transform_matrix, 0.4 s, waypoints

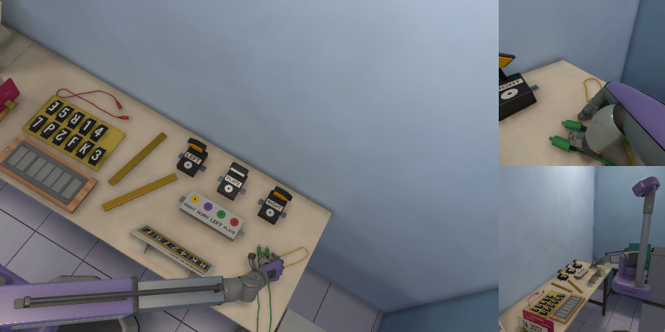R 634 -548 14, 52 36 -77, 52 -85 -4, 6, tips 16 30 122, 16 65 122, 6 36 87, -9 31 78, -18 32 71. Camera 186 -455 1504, 43 8 -90, 48 -86 15
matrix: 0.676 0.518 0.525 0.634 0.378 -0.855 0.357 -0.548 0.633 -0.043 -0.773 0.014; gripper: 0.006; thumb: 0.016 0.030 0.122; index: 0.016 0.065 0.122; middle: 0.006 0.036 0.087; ring: -0.009 0.031 0.078; little: -0.018 0.032 0.071

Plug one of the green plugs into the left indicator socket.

matrix: 0.681 0.513 0.522 0.635 0.376 -0.857 0.352 -0.548 0.628 -0.044 -0.777 0.012; gripper: 0.000; thumb: 0.016 0.041 0.118; index: 0.017 0.057 0.120; middle: 0.006 0.034 0.083; ring: -0.009 0.030 0.074; little: -0.017 0.031 0.068
